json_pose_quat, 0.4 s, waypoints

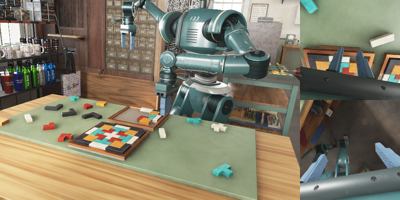R 316 -271 276, 0 0 -100, 0 -100 0, 110. L 394 268 75, 1 1 -100, 87 50 1, 30. Base. Camera 927 1046 403, -49 -82 -29, -87 49 5
{"right": {"position": [0.316, -0.271, 0.276], "rotation": [0.001, -1.000, 0.000, 0.000], "gripper": 0.110}, "left": {"position": [0.394, 0.268, 0.075], "rotation": [0.002, 0.501, 0.865, 0.005], "gripper": 0.030}, "base": [0.000, 0.000, 0.000]}

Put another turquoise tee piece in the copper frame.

{"left": {"position": [0.403, 0.437, 0.077], "rotation": [0.002, 0.568, 0.823, 0.003]}}
